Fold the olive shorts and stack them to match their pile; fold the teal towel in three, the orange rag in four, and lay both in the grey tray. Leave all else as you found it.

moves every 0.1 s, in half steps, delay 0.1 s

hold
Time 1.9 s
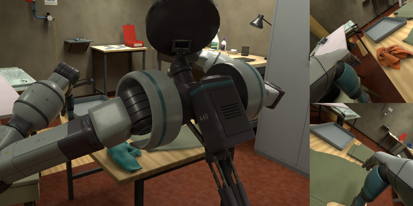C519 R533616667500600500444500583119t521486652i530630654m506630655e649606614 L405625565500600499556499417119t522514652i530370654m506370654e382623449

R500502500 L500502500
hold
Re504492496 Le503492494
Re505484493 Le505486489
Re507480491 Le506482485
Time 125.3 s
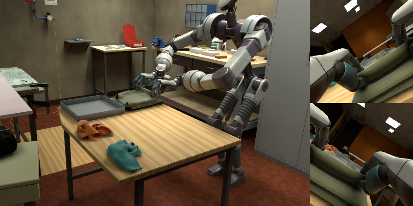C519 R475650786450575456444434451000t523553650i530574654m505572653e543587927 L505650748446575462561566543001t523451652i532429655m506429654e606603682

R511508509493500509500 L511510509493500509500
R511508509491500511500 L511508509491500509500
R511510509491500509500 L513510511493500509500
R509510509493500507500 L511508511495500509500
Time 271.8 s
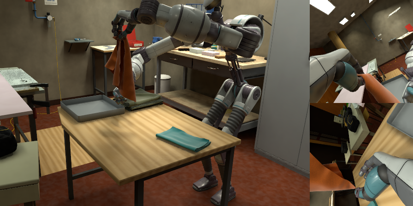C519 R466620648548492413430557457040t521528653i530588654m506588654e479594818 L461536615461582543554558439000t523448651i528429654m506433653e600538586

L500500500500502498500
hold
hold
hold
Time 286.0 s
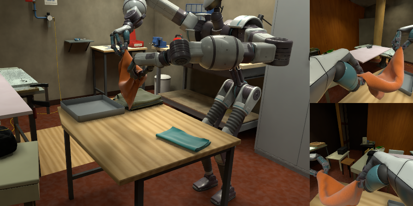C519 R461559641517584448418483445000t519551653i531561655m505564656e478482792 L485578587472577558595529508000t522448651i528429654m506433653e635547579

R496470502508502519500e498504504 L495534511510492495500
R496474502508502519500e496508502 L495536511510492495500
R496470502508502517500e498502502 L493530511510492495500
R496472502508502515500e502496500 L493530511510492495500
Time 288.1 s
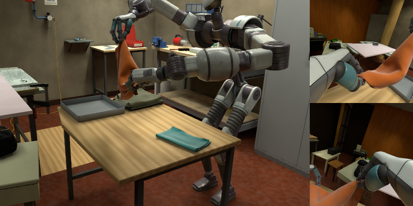C519 R458546642489591459424466444000t519551653i531561655m505564656e478482793 L481593594470569566595518524000t522448651i528429654m506433653e634551579

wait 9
Lt502484493i501514494m500502498
Lt500504500i502499499m500490501
Lt499520502i502486501m500481502
Lt499524502i501483501m500483501
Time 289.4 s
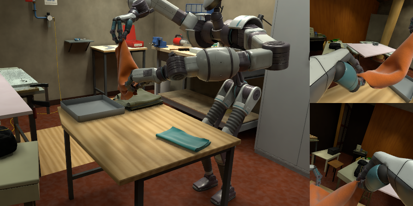C519 R458546642489591459424466444000t519551653i531561655m505564656e478482793 L481593594470569566595518524003t522451651i529428653m506427653e634551579

Lt499520502i500485501m500488501
Lt500508500i500494500m500496500
Lt500502500i500499500
hold
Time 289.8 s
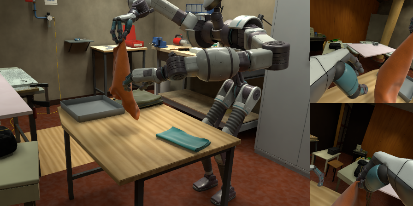C519 R458546642489591459424466444000t519551653i531561655m505564656e478482793 L481593594470569566595518524040t521472653i530411655m506412654e634551579

hold
hold
hold
hold
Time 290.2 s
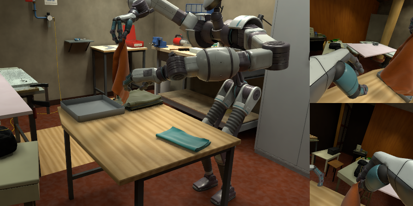C519 R458546642489591459424466444000t519551653i531561655m505564656e478482793 L481593594470569566595518524040t521473653i530412655m506412654e634551579

hold
hold
L502504498504498500500
L505508493508498499500
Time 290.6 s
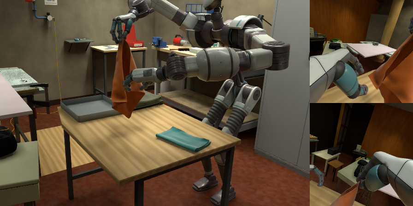C519 R458546642489591459424466444000t519551653i531561655m505564656e478482793 L481593594470569566595518524040t521473653i530412655m506412654e634551579

L507514489510496501500
L509516487512496501500
L509516487514494500500
L509516487514494502500
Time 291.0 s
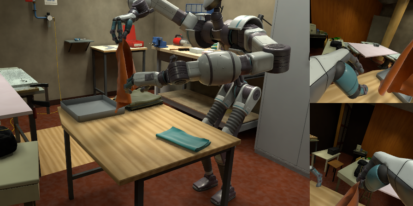C519 R458546642489591459424466444000t519551653i531561655m505564656e478482793 L483596592469564570595516528040t521473653i530412655m506412654e635554579

L509514487512496503500e513532505
L507514489510496501500e511530505
L503508494508498501500
hold
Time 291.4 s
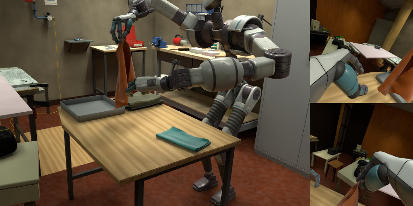C519 R458545642489591459424466444000t519551653i531561655m505564656e478482793 L484598589465557574593514533040t521473653i530412655m506412654e637560580

L500500502500500500500
hold
hold
hold
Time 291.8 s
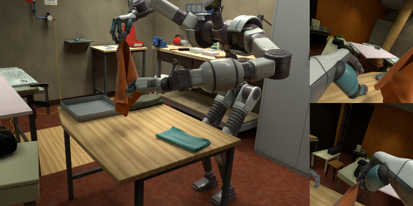C519 R458546642489591459424466444000t519551653i531561655m505564656e478482793 L484598590465557575593514533040t521473653i530412655m506412654e638560580

hold
hold
hold
hold
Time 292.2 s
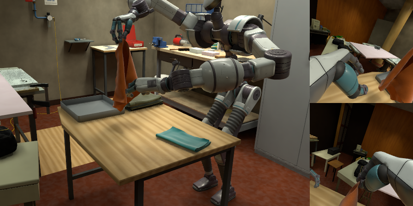C519 R458546642489591459424466444000t519551653i531561655m505564656e478482793 L484598589465557575593514533040t521473653i530412655m506412654e638560580

hold
hold
hold
hold
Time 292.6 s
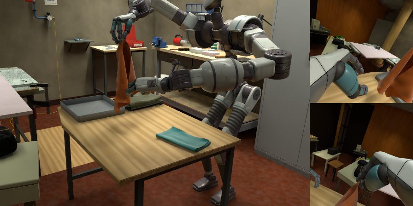C519 R458546642489591459424466444000t519551653i531561655m505564656e478482793 L484598589465557575593514533040t521473653i530412655m506412654e638560580

hold
hold
hold
hold
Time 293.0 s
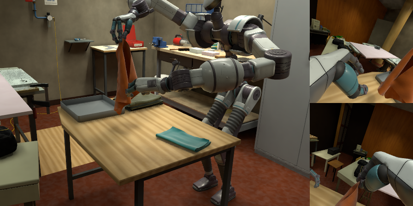C519 R458546642489591459424466444000t519551653i531561655m505564656e478482793 L484598589465557575593514533040t521473653i530412655m506412654e638560580

hold
hold
hold
hold
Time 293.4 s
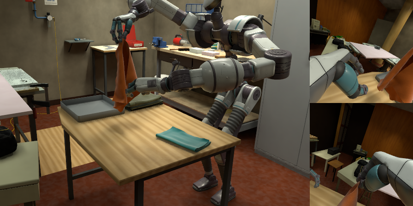C519 R458546642489591459424466444000t519551653i531561655m505564656e478482793 L484598589465557575593514533040t521473653i530412655m506412654e638560580

hold
hold
hold
hold
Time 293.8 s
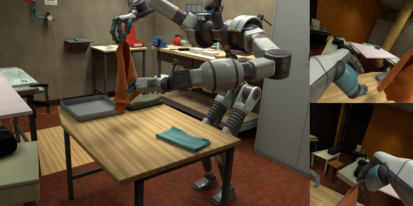C519 R458546642489591459424466444000t519551653i531561655m505564656e478482793 L484598589465557575593514533040t521473653i530412655m506412654e638560580

hold
hold
hold
hold
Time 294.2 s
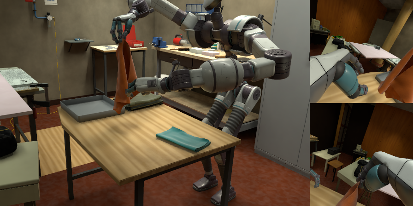C519 R458546642489591459424466444000t519551653i531561655m505564656e478482793 L484598589465557575593514533040t521473653i530412655m506412654e638560580

hold
hold
hold
hold
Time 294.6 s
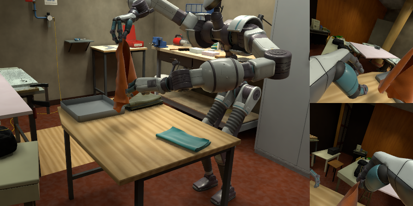C519 R458546642489591459424466444000t519551653i531561655m505564656e478482793 L484598589465557575593514533040t521473653i530412655m506412654e638560580

hold
hold
hold
hold
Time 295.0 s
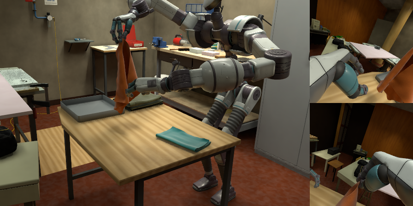C519 R458546642489591459424466444000t519551653i531561655m505564656e478482793 L484598589465557575593514533040t521473653i530412655m506412654e638560580

hold
hold
hold
hold
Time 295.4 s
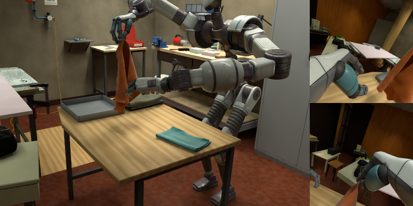C519 R458546642489591459424466444000t519551653i531561655m505564656e478482793 L484598589465557575593514533040t521473653i530412655m506412654e638560580

hold
hold
hold
hold
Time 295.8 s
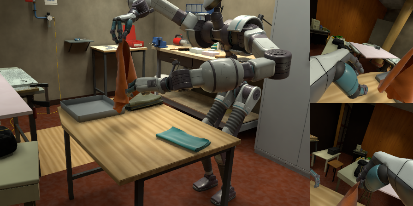C519 R458546642489591459424466444000t519551653i531561655m505564656e478482793 L484598589465557575593514533040t521473653i530412655m506412654e638560580

hold
hold
hold
hold
